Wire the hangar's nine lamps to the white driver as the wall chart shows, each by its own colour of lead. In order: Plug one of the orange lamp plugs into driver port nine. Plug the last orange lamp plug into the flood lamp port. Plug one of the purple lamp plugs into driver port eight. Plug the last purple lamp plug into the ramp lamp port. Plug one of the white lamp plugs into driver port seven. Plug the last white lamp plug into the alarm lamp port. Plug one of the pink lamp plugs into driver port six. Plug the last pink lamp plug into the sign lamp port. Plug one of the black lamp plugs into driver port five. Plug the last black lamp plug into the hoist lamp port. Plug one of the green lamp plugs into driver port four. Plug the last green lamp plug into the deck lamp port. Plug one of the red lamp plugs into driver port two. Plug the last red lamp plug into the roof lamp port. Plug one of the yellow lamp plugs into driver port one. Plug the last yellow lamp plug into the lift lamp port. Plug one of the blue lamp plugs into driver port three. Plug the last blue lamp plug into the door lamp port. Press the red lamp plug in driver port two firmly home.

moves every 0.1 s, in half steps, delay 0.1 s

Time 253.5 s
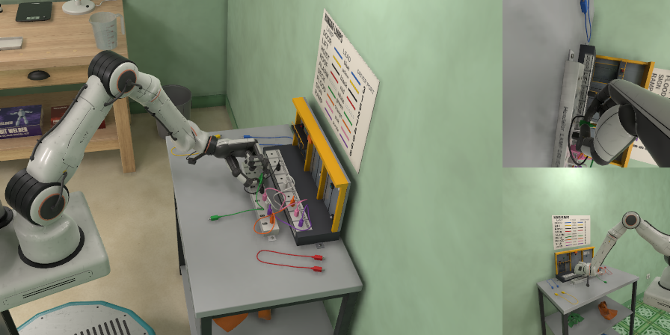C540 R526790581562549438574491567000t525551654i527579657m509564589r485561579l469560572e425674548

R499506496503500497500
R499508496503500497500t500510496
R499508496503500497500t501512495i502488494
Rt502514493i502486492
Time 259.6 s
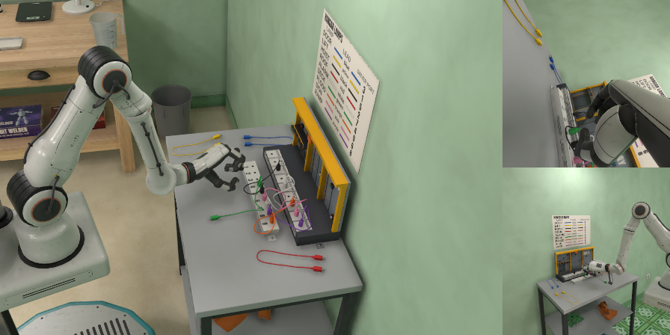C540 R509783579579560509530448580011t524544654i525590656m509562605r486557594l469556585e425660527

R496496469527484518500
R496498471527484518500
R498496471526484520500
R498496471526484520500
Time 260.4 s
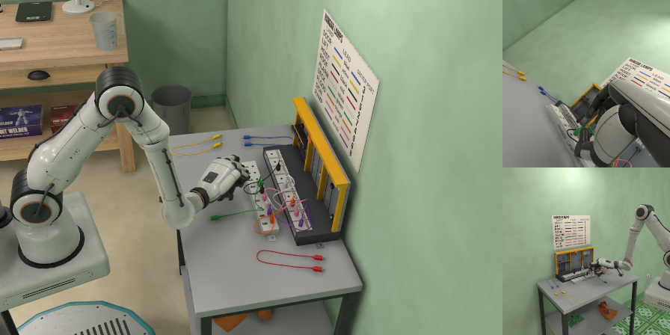C540 R505781569551567554529428563011t524544654i525590656m509562605r486557594l469556585e439663505

R497496475518478520500
R497496475516476520500
R497496475512474519500
R499494475508470518500
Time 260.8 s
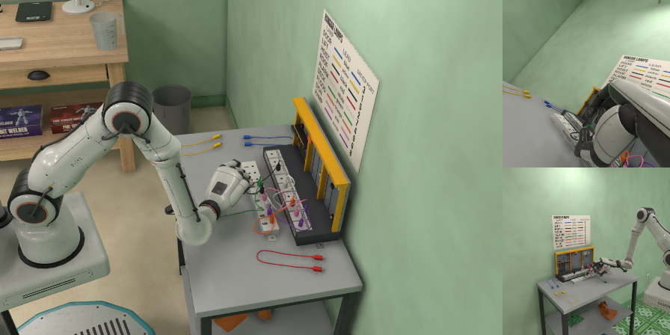C540 R504781566532566568529425559011t524544654i525590656m509562605r486557594l469556585e443666499

R499494477506468518500
R497494477503468517500
R496496479497468514500
R498494481494468511500
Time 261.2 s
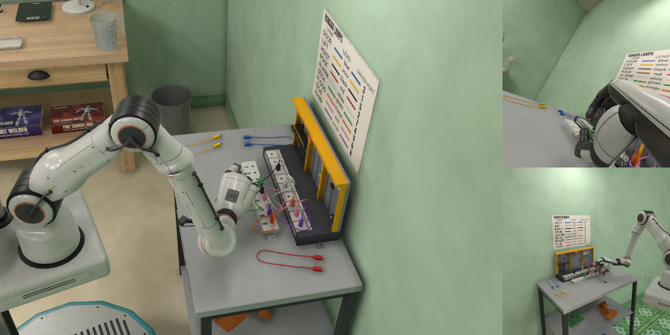C540 R502780560503567574523427564011t524544654i525590656m509562605r486557594l469556585e448671492

R497494483490468510500
R497494485488470508500
R495494485486470507500
R495494485482470506500
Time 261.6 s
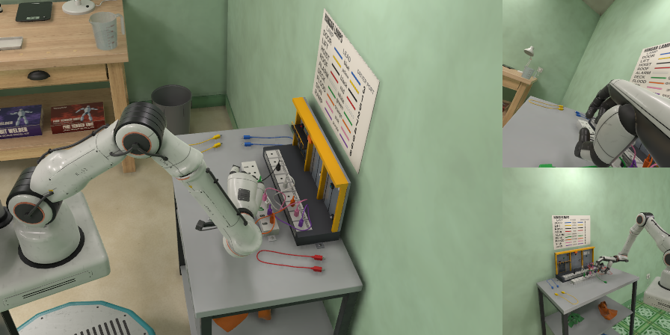C540 R500780557484571568513433573011t524544654i525590656m509562605r486557594l469556585e450674491

R497494487478472506500
R497494487478474506500
R497494487479478504500
R496496491481482502500
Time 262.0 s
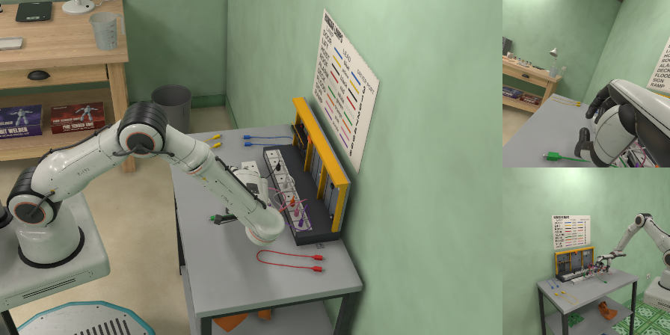C540 R499780553467580551499446584011t524544654i525590656m509562605r486557594l469556585e451675493

R497496493483484503500
R499496496487490501500
R498498498
R496498499500498500500
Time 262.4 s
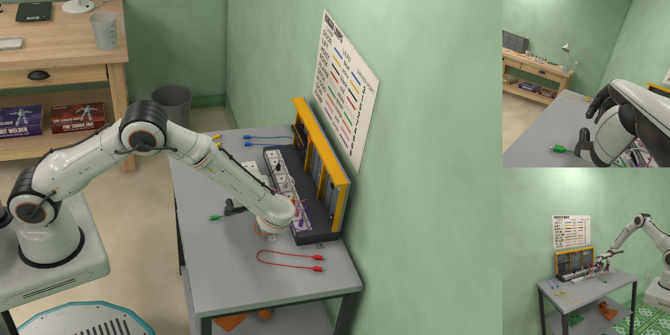C540 R498779551462584539492455589011t524544654i525590656m509562605r486557594l469556585e451675496

R498498500
hold
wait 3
R496498501
R495498503
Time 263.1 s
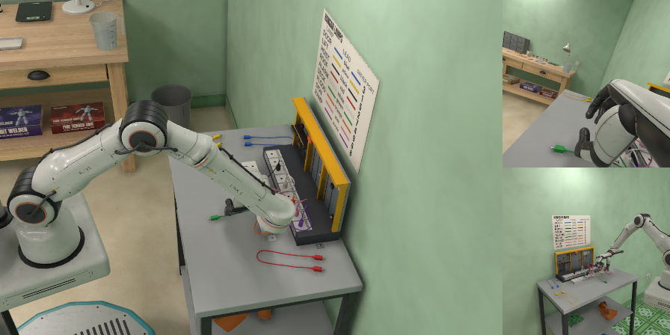C540 R498779551461584539491455589011t524544654i525590656m509562605r486557594l469556585e452675496

hold
hold
R498500500498500500500
R498506500494494501500
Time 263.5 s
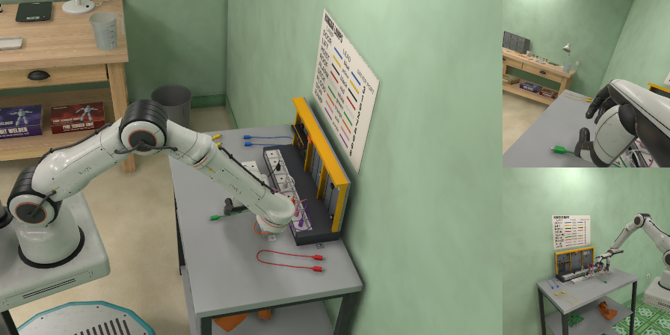C540 R498779551461584539491455589011t524544654i525590656m509562605r486557594l469556585e451675496

R497512503487488501500
R497518505481486502500
R495520505477484503500
R493522505473482502500
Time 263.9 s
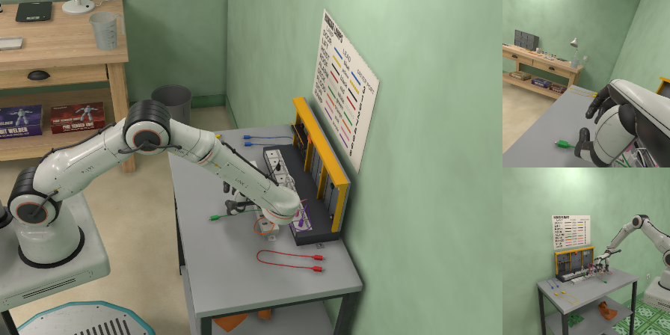C540 R497784551456587523483467593011t524544654i525590656m509562605r486557594l469556585e453678500

R495524505471480500500
R495522505471482500500
R493522505474484499500
R493518505478486497500
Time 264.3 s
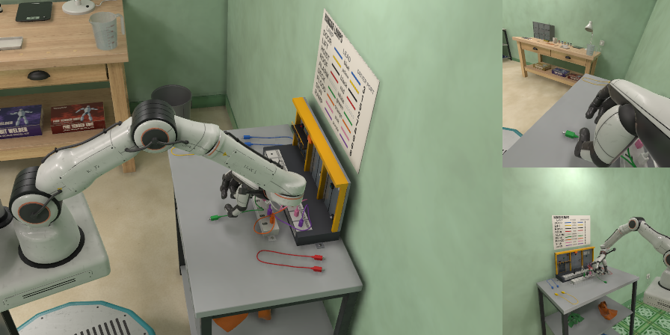C540 R496789551453588498470486595011t524544654i525590656m509562605r486557594l469556585e455682507

R495516503480490498500
R497512503482492498500
R498508502486492499500
R498504502
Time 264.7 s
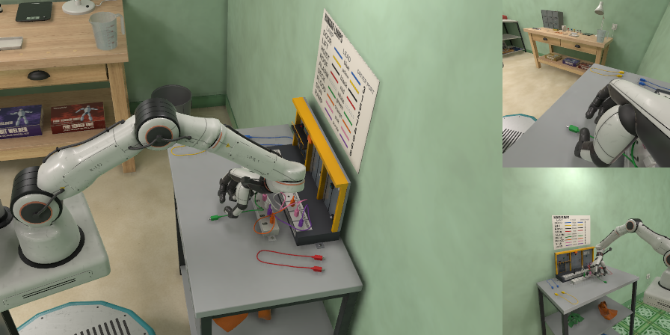C540 R495792551454587483464499593011t524544654i525590656m509562605r486557594l469556585e456685512

R498500500
R498498500500500498500
hold
hold
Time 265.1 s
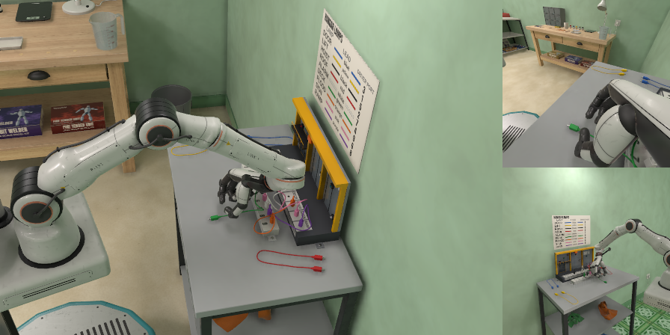C540 R495793551455587482463500593011t524544654i525590656m509562605r486557594l469556585e455684512

hold
R495500497
R481510494500504500500
R467522491500510500500
R465532491500510500500
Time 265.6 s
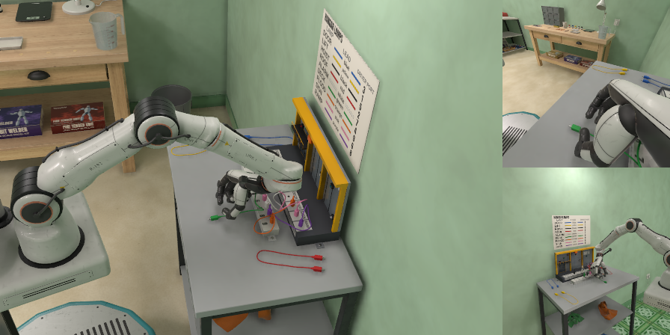C540 R493795550454587483465500594011t524544654i525590656m509562605r486557594l469556585e455683512

R475534493500508500500
R485532495
R493524496
R496516499
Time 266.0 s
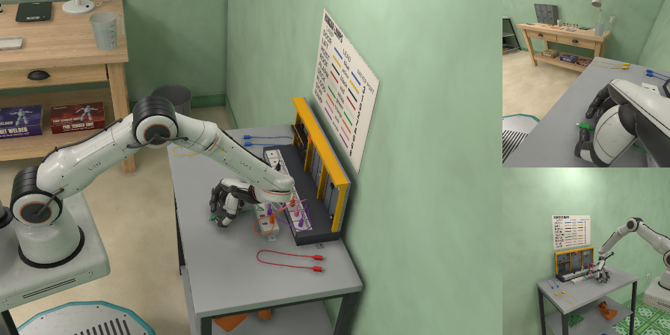C540 R488803549453587485470500595011t524544654i525590656m509562605r486557594l469556585e455683511

R498508500
R498504500
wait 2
Rt500504501i500496501
hold
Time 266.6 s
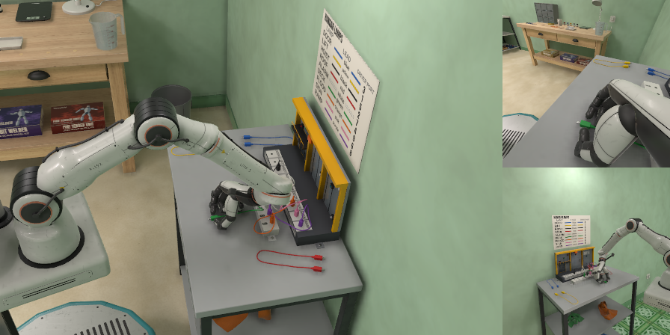C540 R488804549453587485470500595010t524544654i525590656m509562605r486557594l469556585e455683511

Rt500504500i501495500
Rt500503500i501495500
Ri500495500
Rt499502500i500495500
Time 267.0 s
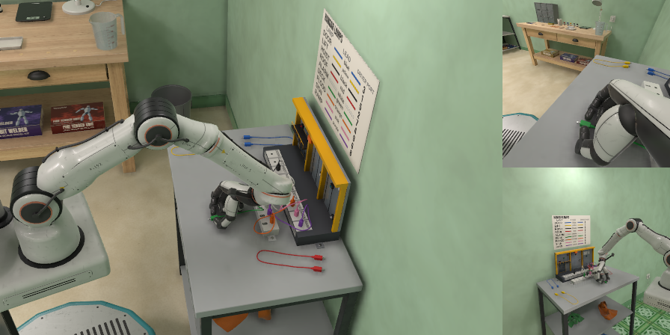C540 R488804549454587485470500595003t525548654i526583656m509562605r486557594l469556585e455683511

Rt499503500i500495500
Rt499504500i500495500
Rt499501499i500498499r500500499
Rt500507497i501493496m500500497r500500496l501500497
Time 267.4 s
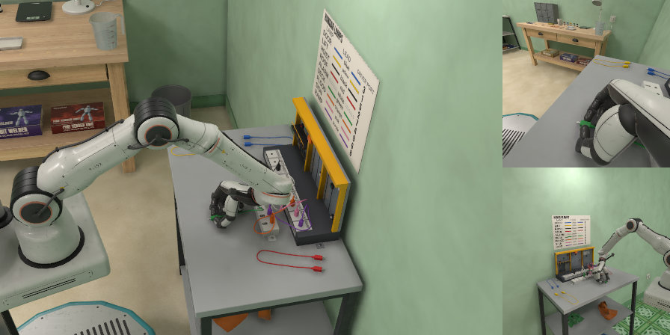C540 R488804549454587485470500595000t525550655i526580657m509562605r486557594l469556585e455683511

Rt501512494i502489493m500499495l501501496
Rt501513494i502488493r500500496
Rt502514494i503487493m500500495r500500496l501501496
Rm500500495r500500496
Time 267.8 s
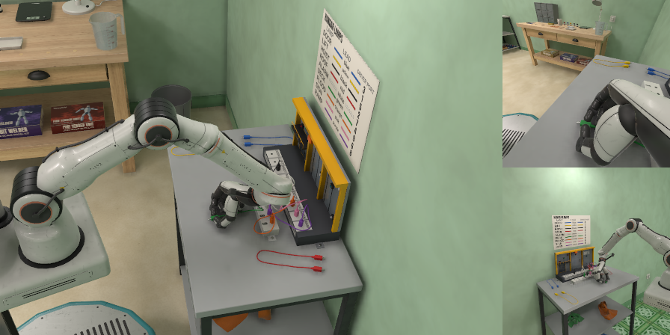C540 R488804549453587485470500595000t525551654i526579656m509561600r486557590l470557581e455683511

Rt501514494m500500496r500501496l501501497
Rt501510496i501490495m500500496r500501496l500501497
Rt500505498i499494497m500500496r500501496l500501497
Rt501507497i500492496m500500496r500501496l500501497
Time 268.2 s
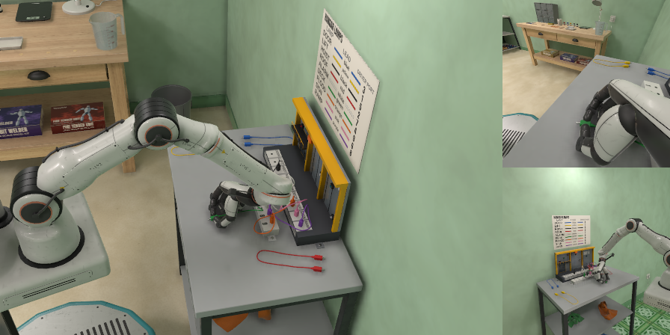C540 R488804549453587485470500595000t525551654i527579656m509561594r486558584l470558576e455683511

Rt501508497i501491496m500501497r500501496l500501497
Rt501510496i502490495m500502498r499501497l500501497
Rt501512495i502488494m500502498r499502498
Rt502513494i503487493m500502498
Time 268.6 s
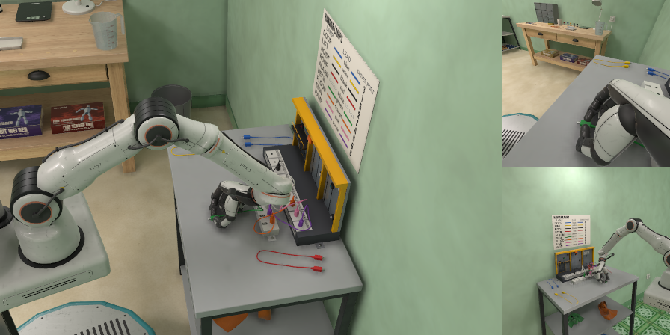C540 R488804549453587485470500595000t525551654i526579656m509563590r486559580l469560572e455683511

Rt502514494r500502499
R500486498503502497500
R500462498505504495500t501512495i501488493
R504454499512506492500t501508497i500491496
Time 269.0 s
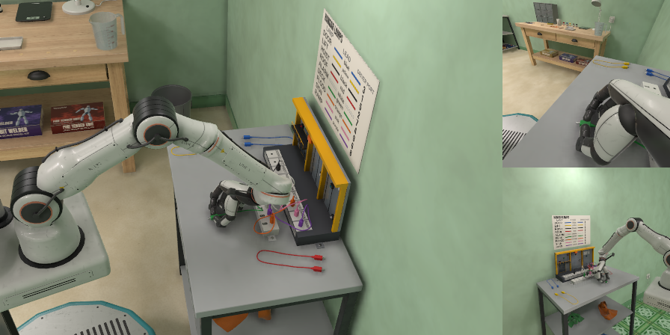C540 R488802549455588486471500596000t525552654i528579657m509564589r486561579l469560572e455682511

R510470500520512492500t501505498i500494497
R514484503526516495500t501507497i501492496
R514490501528520494500t501509496i501491495
R514490501528520492500t501510495i502490494
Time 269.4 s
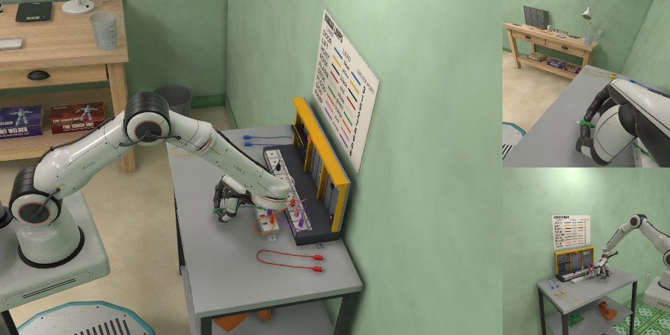C540 R491796551460591508481484597000t525551654i526579657m509564589r486561579l469560572e451676504

R516488501526522491500t501512495i502488494
R516490503524522491500t502513494i503487493
R516490503525522489500t502514494i503486492
R516490501523524487500
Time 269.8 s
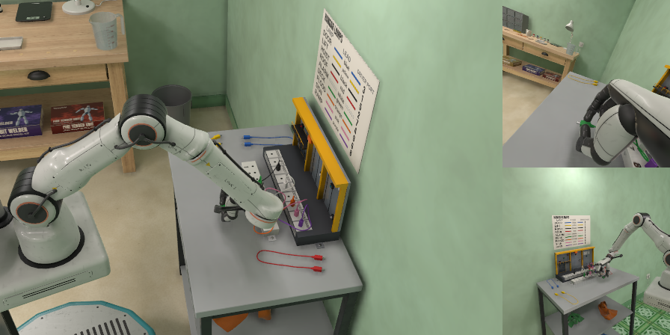C540 R495794553469591528493468595000t525551654i527579657m509564589r486561579l469560572e450674500

R516488501521526486500
R516488503519526486500
R518488504518524483500t501510496i501490494
R517488506516524483500t501508496i501491495
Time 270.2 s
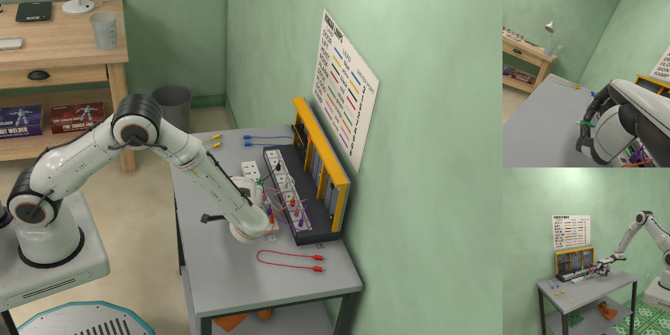C540 R501791555489587548508452588000t525551654i526579657m509564589r486561579l469560572e447670494

R517488506514526483500t501506497i501493496
R517488506510528480500
R519488506507528479500
R519486506503526478500
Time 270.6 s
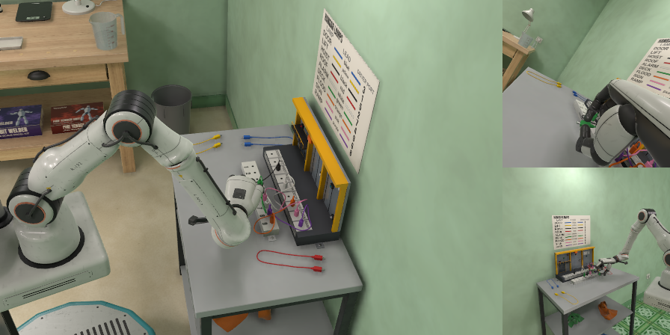C540 R507788557512583555518444581000t525551654i526579656m509564589r486561579l469560572e444666494

R519486508501524476500t501508497i501492496
R521486508499526475500t502510496i502491495
R521486508495524476500t502511495i502489494
R521484508491522476500t502513494i502488493
